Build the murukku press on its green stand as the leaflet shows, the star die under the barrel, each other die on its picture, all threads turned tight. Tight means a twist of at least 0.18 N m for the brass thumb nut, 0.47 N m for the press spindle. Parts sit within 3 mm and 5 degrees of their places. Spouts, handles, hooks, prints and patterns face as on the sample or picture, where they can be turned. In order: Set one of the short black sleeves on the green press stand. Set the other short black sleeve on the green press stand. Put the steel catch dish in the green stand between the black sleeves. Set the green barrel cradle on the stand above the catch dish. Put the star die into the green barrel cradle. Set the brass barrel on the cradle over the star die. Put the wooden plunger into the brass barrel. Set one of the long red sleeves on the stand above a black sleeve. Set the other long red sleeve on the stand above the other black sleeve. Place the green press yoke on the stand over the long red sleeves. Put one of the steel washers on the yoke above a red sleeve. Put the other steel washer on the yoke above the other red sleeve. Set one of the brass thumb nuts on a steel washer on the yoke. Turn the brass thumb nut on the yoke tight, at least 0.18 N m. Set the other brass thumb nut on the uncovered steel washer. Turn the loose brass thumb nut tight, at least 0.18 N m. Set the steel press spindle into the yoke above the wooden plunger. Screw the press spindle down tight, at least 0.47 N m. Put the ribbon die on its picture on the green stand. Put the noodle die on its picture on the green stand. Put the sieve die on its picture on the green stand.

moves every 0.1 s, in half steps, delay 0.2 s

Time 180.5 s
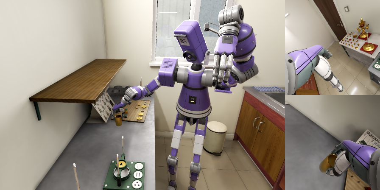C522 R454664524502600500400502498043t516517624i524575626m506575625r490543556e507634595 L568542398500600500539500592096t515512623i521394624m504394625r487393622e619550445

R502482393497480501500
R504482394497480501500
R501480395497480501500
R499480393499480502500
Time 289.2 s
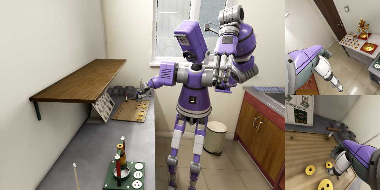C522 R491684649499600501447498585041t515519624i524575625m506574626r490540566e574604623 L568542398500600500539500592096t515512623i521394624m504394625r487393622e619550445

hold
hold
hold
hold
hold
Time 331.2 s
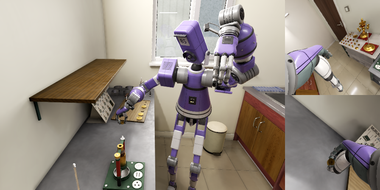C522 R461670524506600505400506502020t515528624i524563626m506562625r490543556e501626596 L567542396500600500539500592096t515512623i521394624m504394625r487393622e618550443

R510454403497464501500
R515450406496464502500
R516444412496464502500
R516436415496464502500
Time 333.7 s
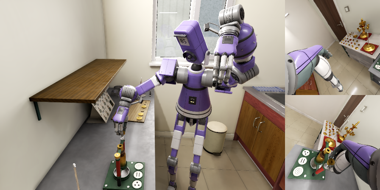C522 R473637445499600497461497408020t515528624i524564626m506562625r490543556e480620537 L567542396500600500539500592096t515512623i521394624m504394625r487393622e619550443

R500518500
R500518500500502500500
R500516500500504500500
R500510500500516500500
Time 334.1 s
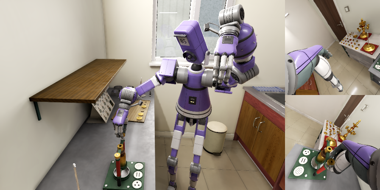C522 R472641445500600497461498408020t515528624i524563626m506562625r490543556e481622539 L567542396500600500539500592096t515512623i521394624m504394625r487393622e619550443

R500502500500530500500
R503502499500536500500
R501502498500536500500
R500502500500536500500
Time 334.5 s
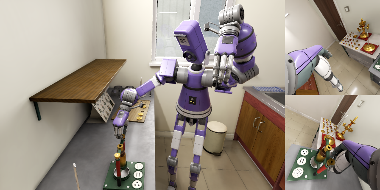C522 R472642445500600497444497417020t514528624i524563626m506562625r490543556e482624537 L567542396500600500539500592096t515512623i521394624m504394625r487393622e619550443

R502502501500534500500
R500502500502532501500
R500502500502528501500t504517495i498491497
R500502500500516500500
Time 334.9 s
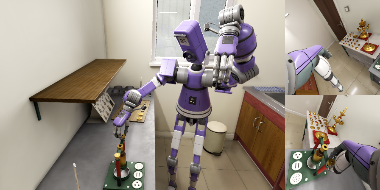C522 R472642445499600497427497432020t514528624i524563626m506562625r490543556e485626532 L567542396500600500539500592096t515512623i521394624m504394625r487393622e619550443

hold
hold
Rt501509498i499495499m500496499
Rt499500500i500499500m500499500
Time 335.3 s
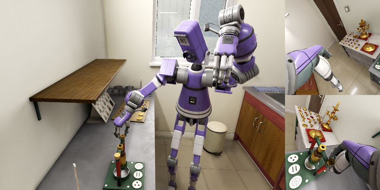C522 R472643445499600497420497440020t515528624i523563626m506562625r490543556e486626530 L567542396500600500539500592096t515512623i521394624m504394625r487393622e619550443

Rt500499500i500501500m500501500
Rt500499500i500501500m500502500
Rt500498500i500502500m500502500
Rt500498500i500503500m500503500
Rt500492500i500509500m500510500r500499504
R500500500t500494500m500510500r500499505
Rr500499505
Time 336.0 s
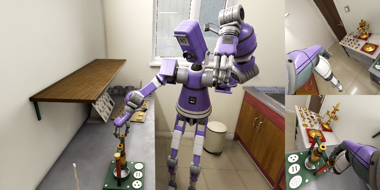C522 R472643445499600497420497440031t514523625i524569626m506568625r490543557e486626530 L567542396500600500539500592096t515512623i521394624m504394625r487393622e619550443

Rr500499505
Rr500499505
Rr500499504
hold
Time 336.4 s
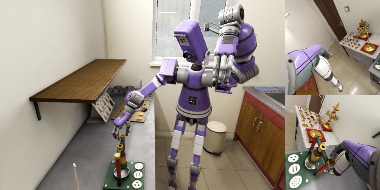C522 R472643445499600497420497440041t514519625i524575626m506575626r490541564e486626530 L567542396500600500539500592096t515512623i521394624m504394625r487393622e619550443

hold
R493496493
R486494486503500499500
R491496477504500498500
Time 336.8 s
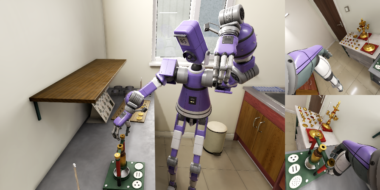C522 R472642445499600497420497440041t514519625i524575626m506575626r490540566e486626530 L567542396500600500539500592096t515512623i521394624m504394625r487393622e619550443

R498500470504500498500t501501500
R495500468
R482500473t502506500
R471500485t501508499i500500499
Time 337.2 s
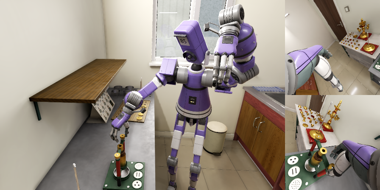C522 R471642439500600500421500439046t515513625i524575626m506575626r490540566e487624523 L567542396500600500539500592096t515512623i521394624m504394625r487393622e619550443

R465500498t499509499
R467500514t496509499
R473502525t492505499
R488502533500500500500t491500500
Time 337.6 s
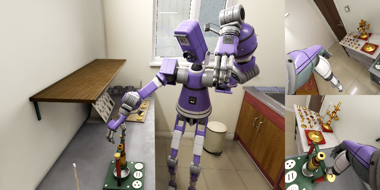C522 R465642438500600500420500440036t522523624i524574625m506575626r490540566e486623523 L567542396500600500539500592096t515512623i521394624m504394625r487393622e619550443

R504502534t492496500e488500533
R520502528t495493501
R528502516t498491501
R531502501t501490501
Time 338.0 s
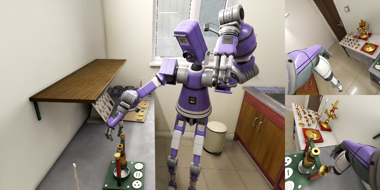C522 R465642444500600500420500440033t511527623i524574625m506575626r490540566e484623529 L567542396500600500539500592096t515512623i521394624m504394625r487393622e618550443

R529502488t503491501
R523500477t505494501
R511500469t506498501
R495500468t506501501
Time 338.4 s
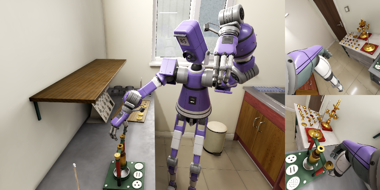C522 R470642443500600500420500440045t510515624i524574625m506575626r490540566e486624527 L567542396500600500539500592096t515512623i521394624m504394625r487393622e619550443

R482500473t505504500
R472500484t504507500
R468502498t501509499
R468500512t498510499
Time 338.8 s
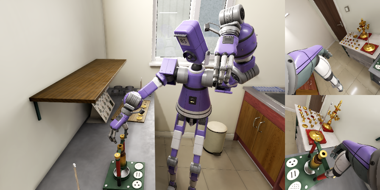C522 R467642437500600500420500440046t520513625i524574625m506575626r490540566e487623522 L567542396500600500539500592096t515512623i521394624m504394625r487393622e619550443

R473500525t493509499
R484500535t491506500
R499502538t489498501
R518502531t490493501
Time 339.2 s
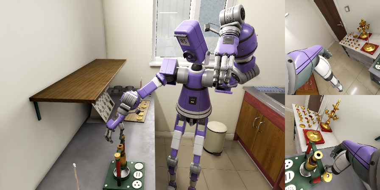C522 R463642441500600499420500440031t520529623i524574625m506575626r490540566e485623526 L567542396500600500539500592096t515512623i521394624m504394625r487393622e619550443

R530502520t492489501
R535502502t496488501
R532502488t500489501
R523500477t504492501
